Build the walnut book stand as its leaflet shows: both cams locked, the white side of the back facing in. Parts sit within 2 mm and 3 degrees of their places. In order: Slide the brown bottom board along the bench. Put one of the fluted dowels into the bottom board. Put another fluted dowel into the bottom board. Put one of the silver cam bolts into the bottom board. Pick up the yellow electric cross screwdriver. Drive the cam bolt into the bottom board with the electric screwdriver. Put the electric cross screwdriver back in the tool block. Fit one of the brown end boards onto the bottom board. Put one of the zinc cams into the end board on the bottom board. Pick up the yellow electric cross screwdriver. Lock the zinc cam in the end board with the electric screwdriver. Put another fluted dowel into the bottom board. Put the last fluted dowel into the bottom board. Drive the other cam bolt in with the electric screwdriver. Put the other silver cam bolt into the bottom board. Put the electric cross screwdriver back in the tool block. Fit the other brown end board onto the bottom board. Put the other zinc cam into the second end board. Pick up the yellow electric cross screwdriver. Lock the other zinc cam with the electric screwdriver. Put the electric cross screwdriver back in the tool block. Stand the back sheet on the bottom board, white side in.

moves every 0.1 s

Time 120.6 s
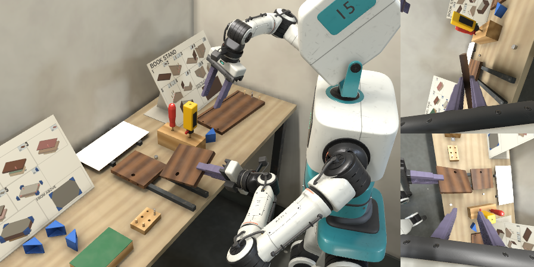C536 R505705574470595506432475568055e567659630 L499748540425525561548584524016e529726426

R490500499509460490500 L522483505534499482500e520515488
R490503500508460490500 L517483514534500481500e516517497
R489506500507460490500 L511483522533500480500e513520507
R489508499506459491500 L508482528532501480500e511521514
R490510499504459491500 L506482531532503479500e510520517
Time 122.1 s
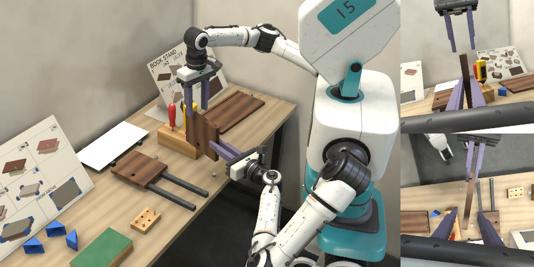C536 R494717573500600500425500434055e552668617 L508734557435500576576500565016e540740432

R500538500e501517507
R500542500e501517506 L500499501
R500543500e501518505
R500542500
R501538499
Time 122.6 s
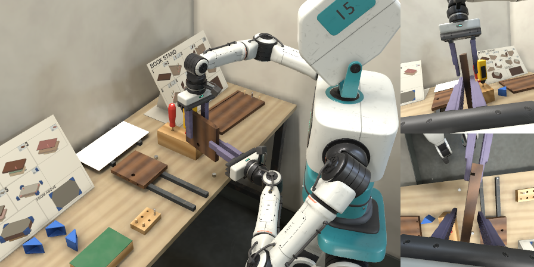C536 R494739573500600500425500434055e553678619 L508734557435500576576500565016e540741432

R500529500
R500520500
R500510500
hold
hold
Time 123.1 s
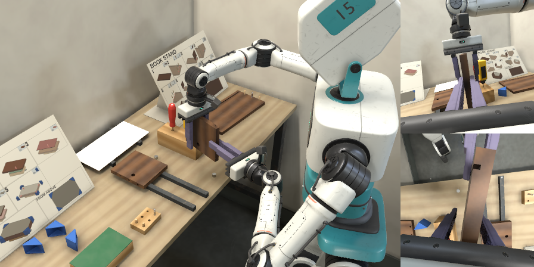C536 R494749573500600500425500434055e553683620 L508734557435500576576500565016e540741432

R500499500500500500460
R500499500500500500460
R500500500500500500460
hold
R500500500500500500460
R500500500500500500477
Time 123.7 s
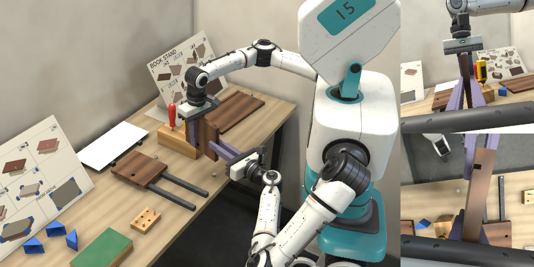C536 R494749573500600500425500434016e553683620 L508734557434500575575500566016e540741432

hold
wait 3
L500499500500500500524
hold
hold
hold
